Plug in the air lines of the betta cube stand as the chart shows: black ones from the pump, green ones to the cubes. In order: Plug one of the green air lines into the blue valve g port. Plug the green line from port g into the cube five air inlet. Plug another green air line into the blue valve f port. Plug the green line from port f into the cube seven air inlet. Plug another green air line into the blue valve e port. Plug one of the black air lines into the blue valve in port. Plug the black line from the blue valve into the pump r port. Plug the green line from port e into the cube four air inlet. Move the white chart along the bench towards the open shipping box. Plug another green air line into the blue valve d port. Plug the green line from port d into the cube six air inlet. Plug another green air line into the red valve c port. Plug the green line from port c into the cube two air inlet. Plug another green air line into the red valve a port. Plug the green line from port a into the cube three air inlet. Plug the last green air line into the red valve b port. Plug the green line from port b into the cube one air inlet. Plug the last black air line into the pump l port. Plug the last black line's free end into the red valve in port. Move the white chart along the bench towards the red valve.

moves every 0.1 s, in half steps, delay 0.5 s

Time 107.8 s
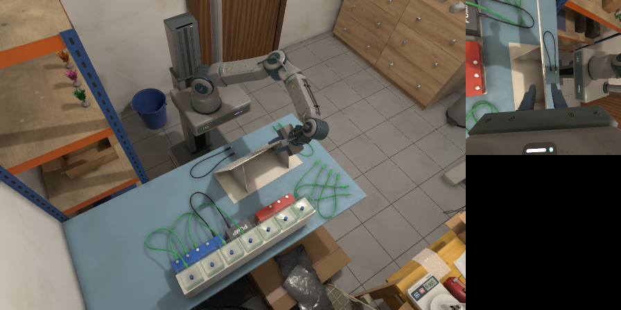C558 R542750420449583523453451573031e550703492

R496510505
hold
hold
R500500500500500500494
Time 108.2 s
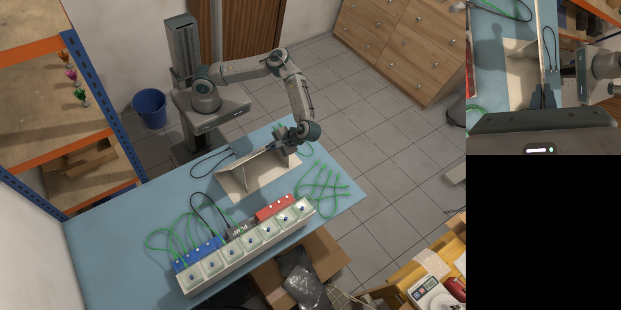C558 R540759425449583523453451573006e552704497

hold
hold
hold
hold
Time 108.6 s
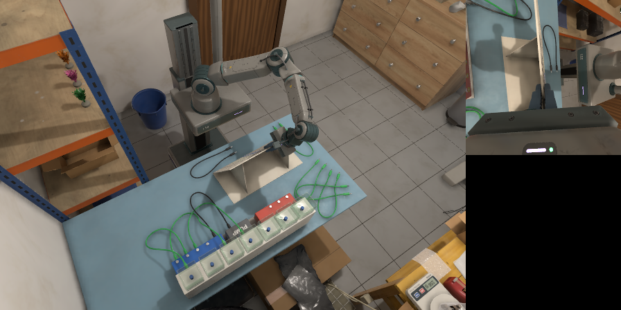C558 R539761425449583523453451573006e552705498

hold
hold
hold
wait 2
R500492500
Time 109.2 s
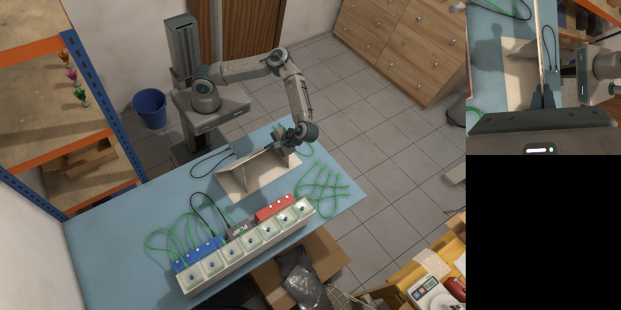C558 R539761426448582523453450573003e552705498

R500484500
R500472500
R500464500
R500466500
R498474499
R498486499
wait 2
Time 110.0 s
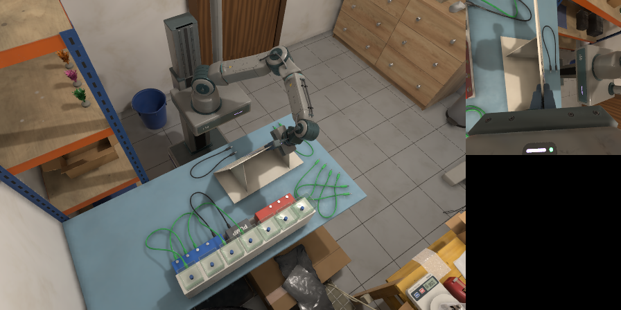C558 R539757425449583523453451573003e551702498

R490498506
R479496512
R460494518e498488523
R446492525
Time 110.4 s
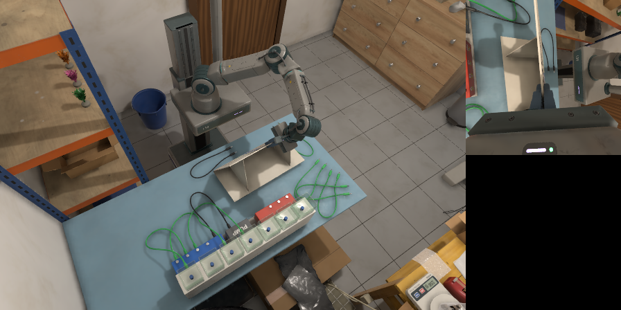C558 R539753425449583523453451573003e550701498

R429490528
R417490524
R412492508
R410494490502502501500
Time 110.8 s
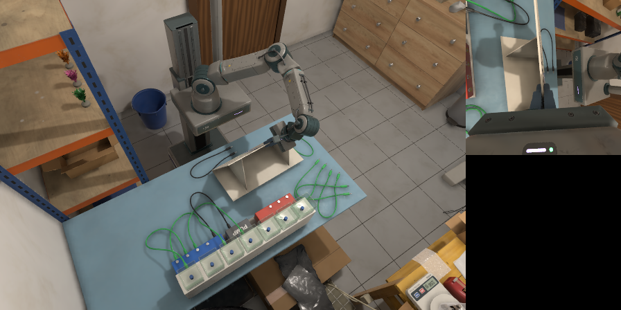C558 R536752427449583523453451573003e550699501

R407496468e487488463
R403498453e485494444
R403498444e481496433
R402498441e477496429
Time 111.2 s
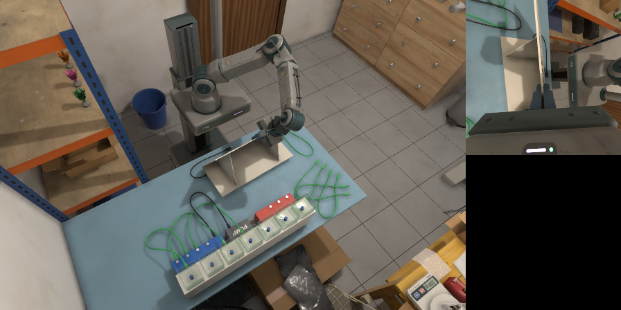C558 R520751432449583522453451573003e547693506

R402498441e474496425
R402500441e468498423
R403500442e464502423
R403498442e460504423
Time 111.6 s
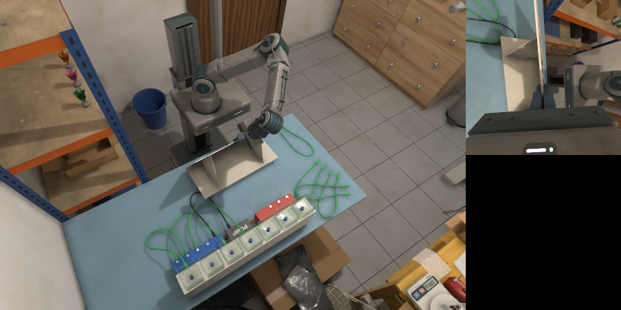C558 R500751425449583523453451573003e543691496

R403498442e458506422
R402498441e453510422
R402500441
R403500442
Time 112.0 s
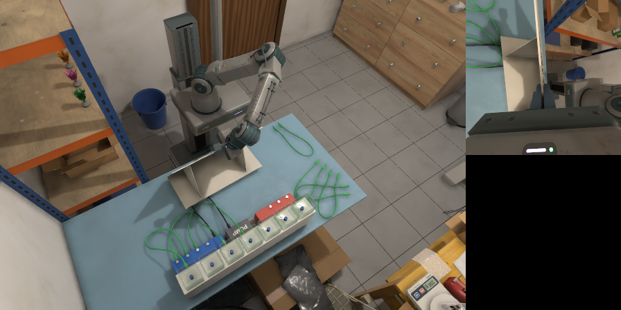C558 R480751413449583523453451573003e536690480

R403500444499502502500
R403500442
R402500441
R401498443502500501500e425530430
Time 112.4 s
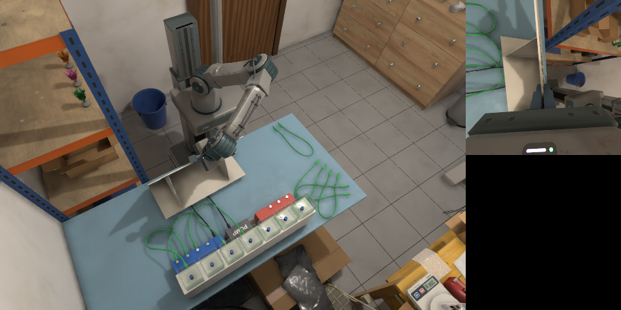C558 R459751401449583523453451573003e526692463

R403500444e419534432
R403500442e412536438
R403500442e404538445
R404500445e398542449
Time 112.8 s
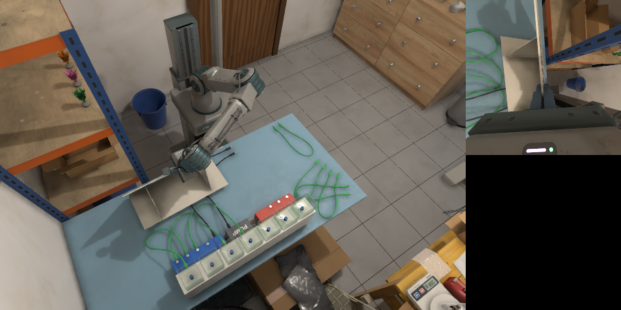C558 R438751389449583524454451574003e512696448

R411506450e400542458
R422512456e406542466
R439518466e423542476
R454524476500500500500e440538482
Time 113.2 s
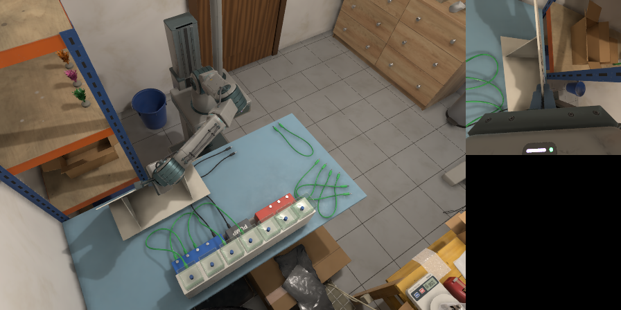C558 R418751377449583524455450574003e493703435

R469526485
R480524490
R489520495
R496514498
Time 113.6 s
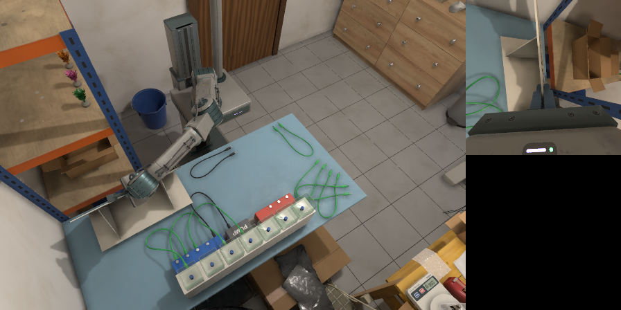C558 R399753367449583524455450574003e473712427

R500508500
R502504501
R500504500
R497502501
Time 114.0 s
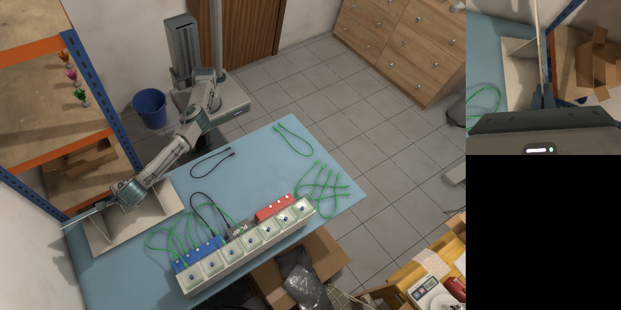C558 R393759363449583524455451574003e467717425

hold
hold
R500502500498500499512
R500502500498500499527
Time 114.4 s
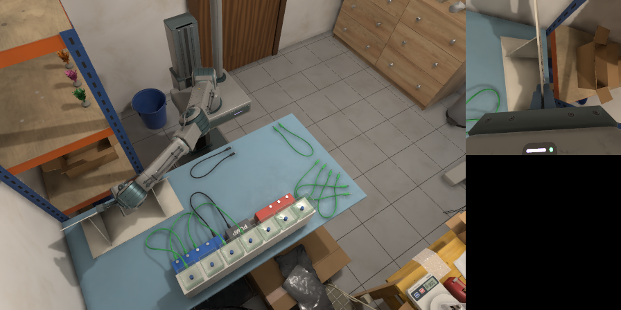C558 R393760363449582524455450574003e467718425

R500500500
R503496499
hold
hold
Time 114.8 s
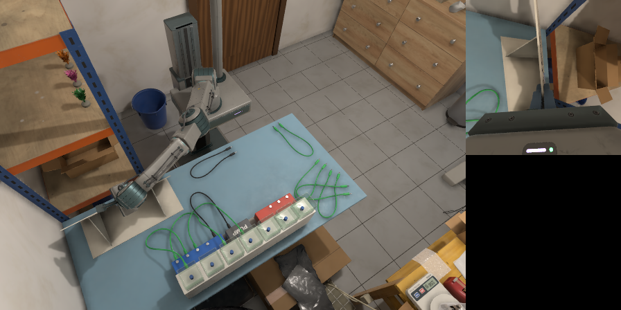C558 R393760363449582524455450574003e467718425

R502500501
hold
hold
hold
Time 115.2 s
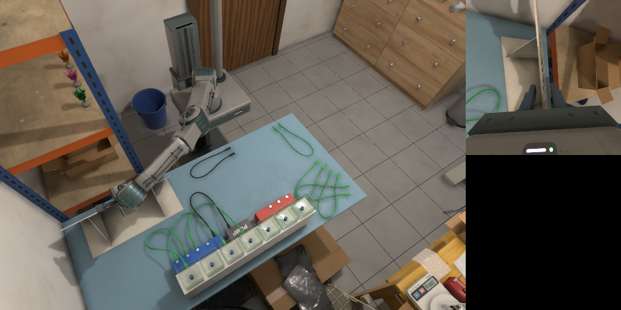C558 R393760363449583524455451574030e467717425

hold
R500500500
hold
R498500499
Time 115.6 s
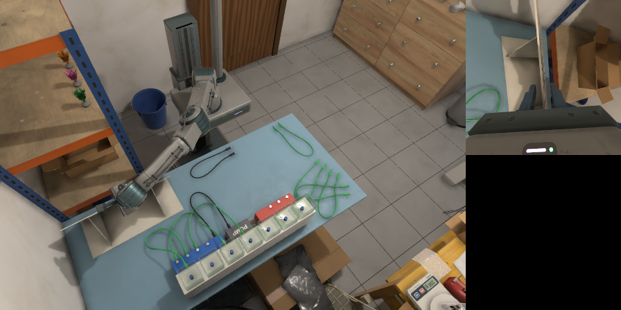C558 R393760363449583524455451574030e467717425

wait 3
R510494503
R522486506
R540474510
R552466512
R561462512
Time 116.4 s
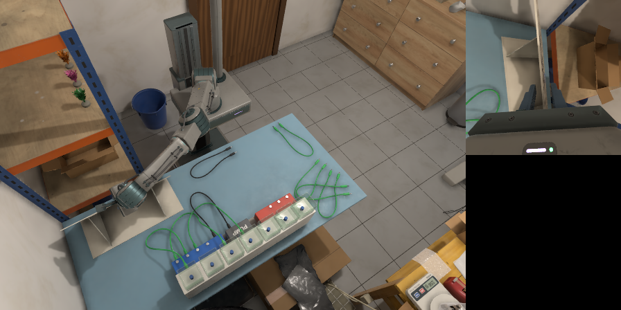C558 R393760363449583524455451574030e467717425

R566460514500500500497
R572460517498494499497
R581462521495486497500
R598470527490470493500e607430569
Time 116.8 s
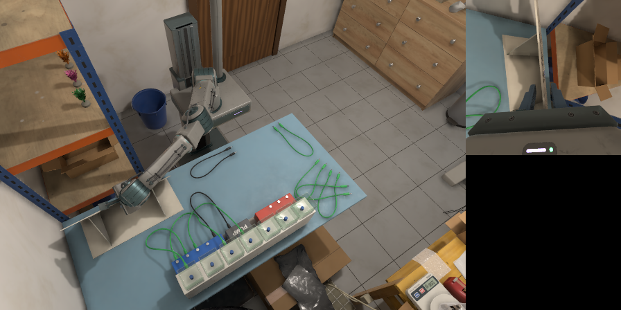C558 R398757364449583524455451574030e474713427

R613476532486456491497
R626480538484446488500
R629484540485440486500
R629494542485432484500
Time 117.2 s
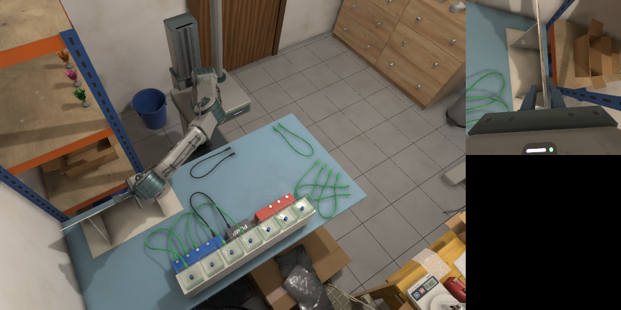C558 R413749367449583521452452573027e488703434

R632502539488426483497e499402640
R634508540493420483500e464412625
R634514540495414482500e431422607
R635518543498412481500e410436585
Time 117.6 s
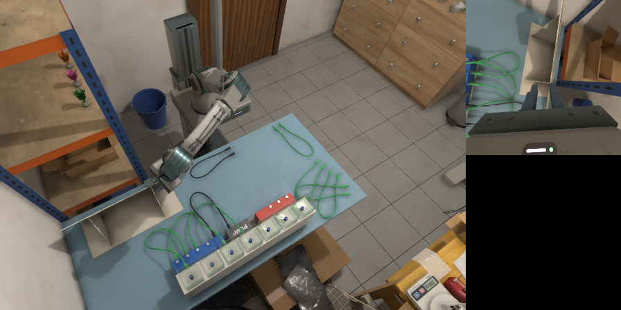C558 R437744374452588495426464557024e509683458

R636518546501410480500e408452558
R638518546502410481500e424470532
R636516550504410482497e450486511
R633518555508410484500
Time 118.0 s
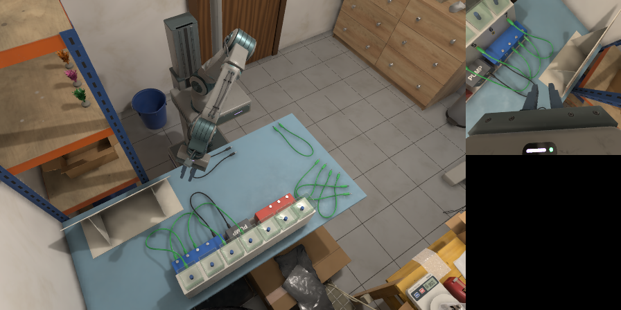C558 R466745383475591467403477510021e502664485

R630520563511410486500
R620526573510410489500
R609534586507410495500
R599540599504408497500
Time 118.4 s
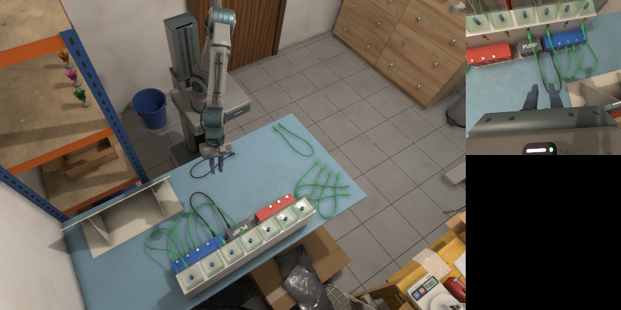C558 R491749391507592461412488455021e489657493

R594544605503408499500
R587546609503408499500
R586544608503410499500e544516488
R584544607502410501500e553518488
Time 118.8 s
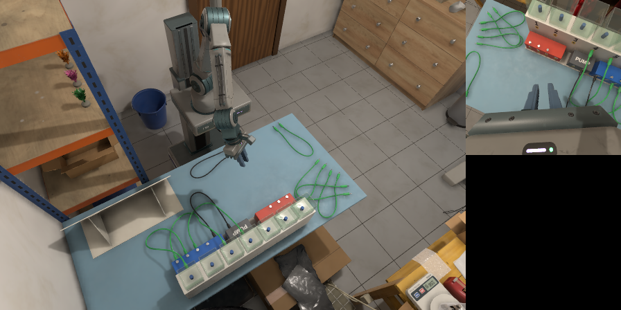C558 R521754407537592484465498407018e487657491

R584544607500408500500e557522488
R580544605501410498500
R577544604501410498500
R566546603500414500500
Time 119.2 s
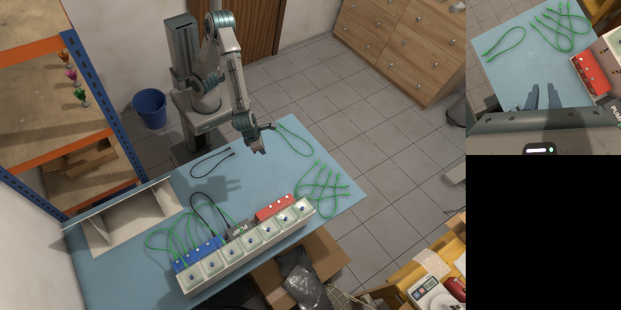C558 R540763429539592512531500405018e494660489

R551548602500416500500
R532550600500420500500
R516552596500424500500e552524516
R509554596500426500500e551524523
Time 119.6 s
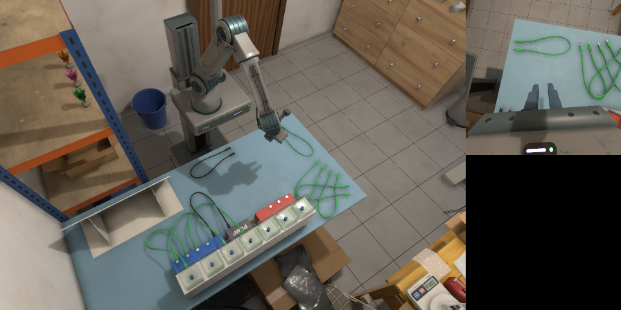C558 R558772451523591534583500444018e506665487

R509554596500426500500e550526524
R508554593500428500500e550530526
R507556588500430500500e552532530
R505558571500444500500e550534526
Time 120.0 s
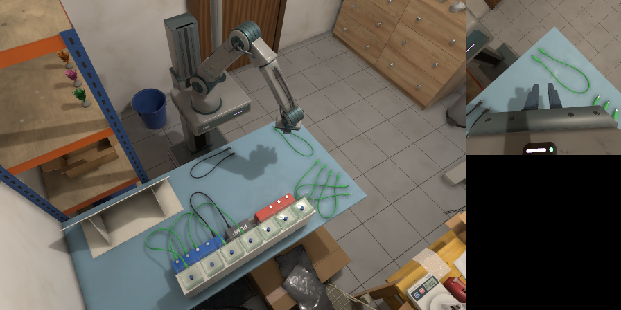C558 R567783473499591540600500502018e517670488

R506560552501460498500e545534517
R503550526501478498500
R502536510500490500500
R499518502
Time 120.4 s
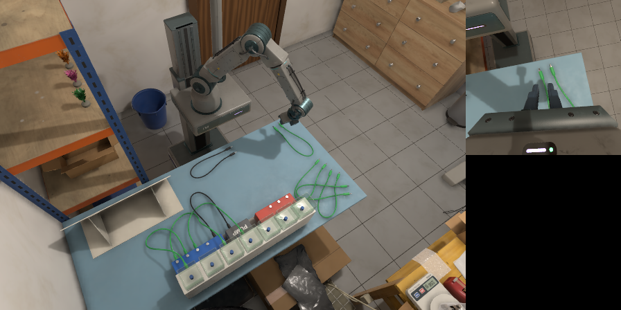C558 R569794492478591534585500553018e528676494

hold
hold
hold
hold
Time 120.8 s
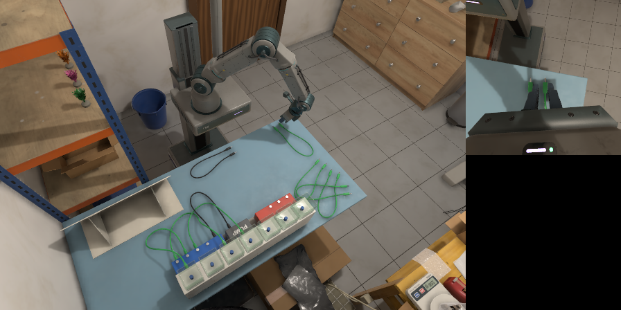C558 R570805501470591528568500573018e535681496

hold
hold
R501500498
hold
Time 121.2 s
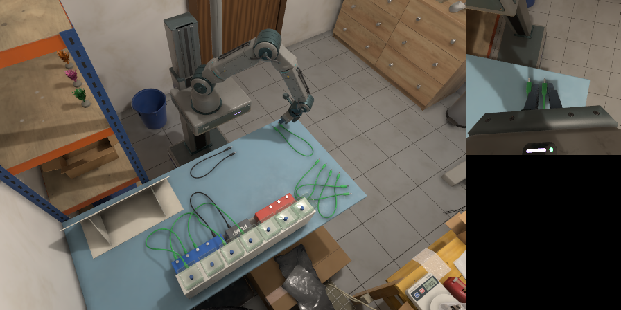C558 R570807502470591527567500574018e536683496

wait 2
R500514500500508500500
R502530501500516500500
R500540500500518500500
R500538500500514500500
R500530500
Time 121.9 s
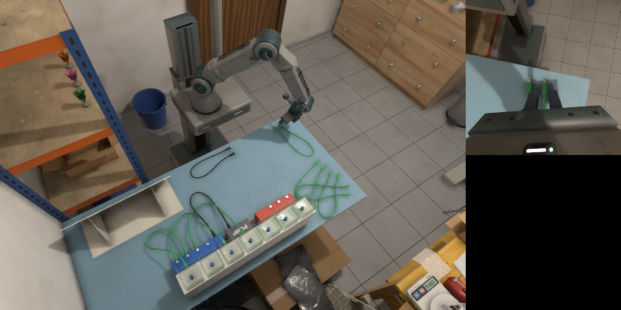C558 R570807501470591527568500574018e536683496

R502520501
R500510500
hold
hold
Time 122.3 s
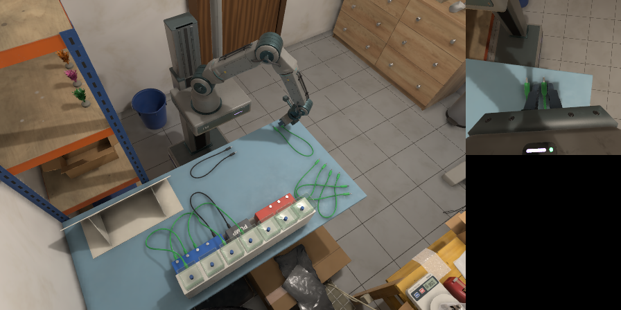C558 R570813501473591530575500567018e539687493

R498502499500502500482
hold
hold
R500502500
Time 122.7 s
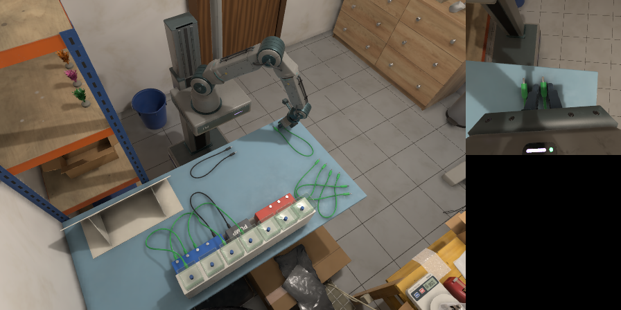C558 R570817502473591531576500565018e540689493

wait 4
R500490500
R497476496500502500500
R490454489500510500500e471464506
R482436473500522500500e453450502
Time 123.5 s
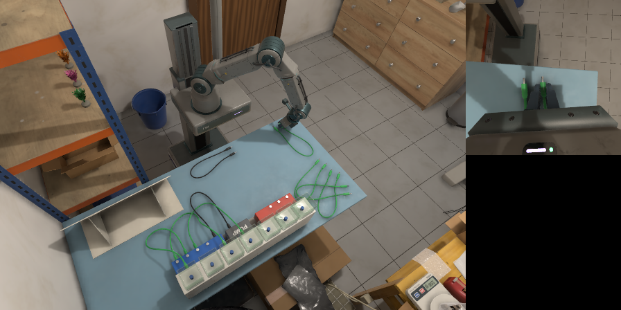C558 R570817501473591531576500565011e540689493

R468426451500538500500e435442488
R458424435500550500500e423440481
R452424426500558500500e417440482
R450424425500560500500e416446490
R449426422502560501500e418452496
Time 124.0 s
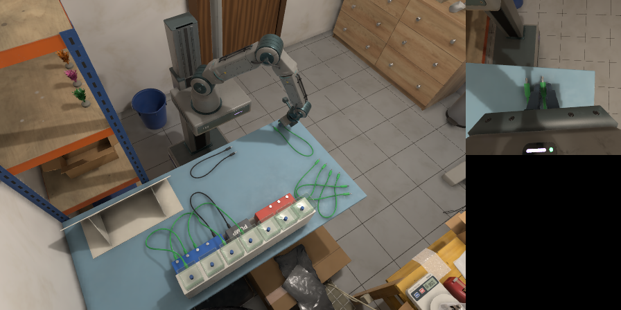C558 R569810500475591532579500561011e534682493

R448432419502560501500e425460499
R444442413500560500500
R441452410499560502500
R437462405499560502500
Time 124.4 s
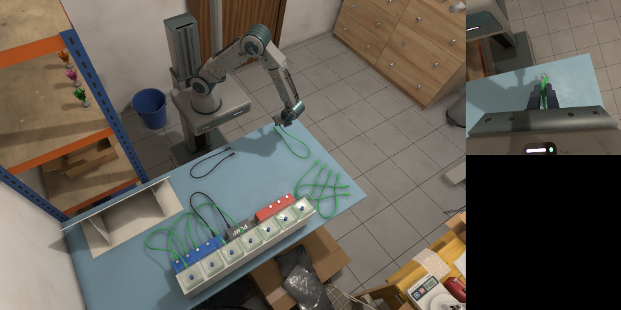C558 R560794486489592539596500527011e517669490

R436466403500560500500
R434468402500558500500
R435468400500558500500
R435468400500560500500
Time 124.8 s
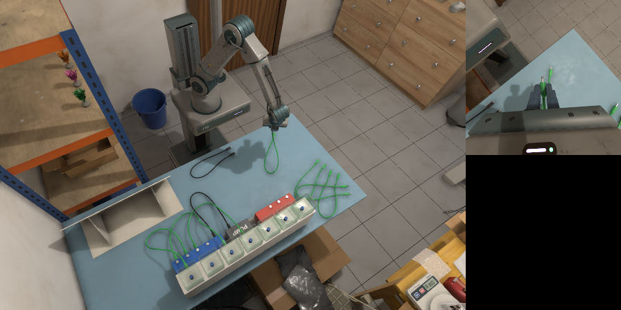C558 R549780469507591540599499483011e502662489

R433466399500560500500
R433468399499560502500e484500488
R434470397499558502500e490504484
R434474397500558500500e493506477
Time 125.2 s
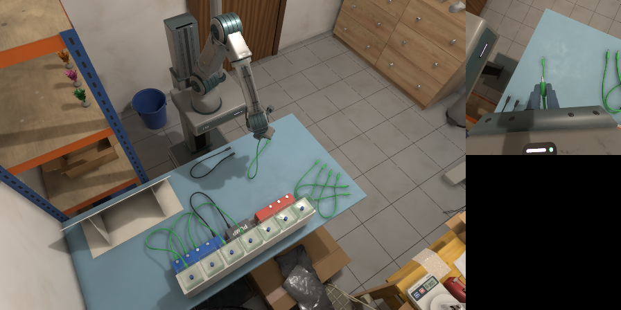C558 R535773449523591533582500443011e493660487

R432476396500560500500
R433480394500560500500
R434486393499558502500
R432486392497558501500
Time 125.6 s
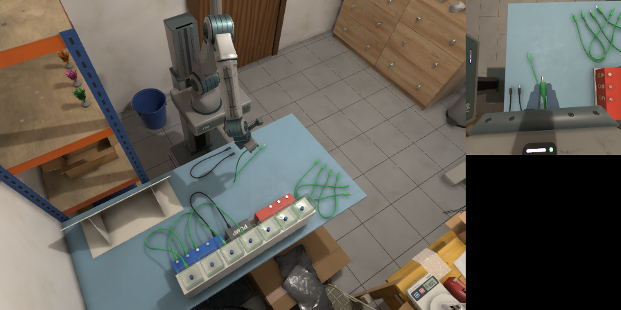C558 R521766427535591520549500413011e489660484

R432486392498558499500
R432486392500558500500
R432490392500558500500e509534449
R434498397497556501500e511538445
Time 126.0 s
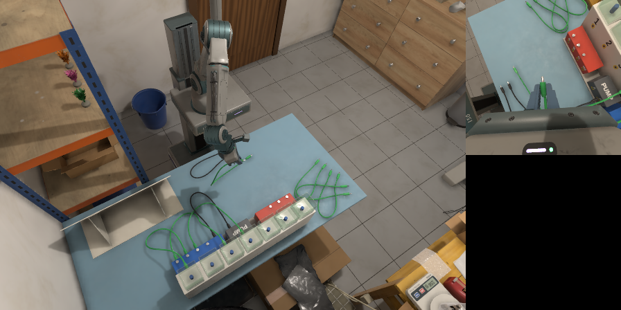C558 R507761405541591504508501400011e488663477

R437512401497552501500
R439534406500548500500
R441556410500544500500
R444570418498540499500
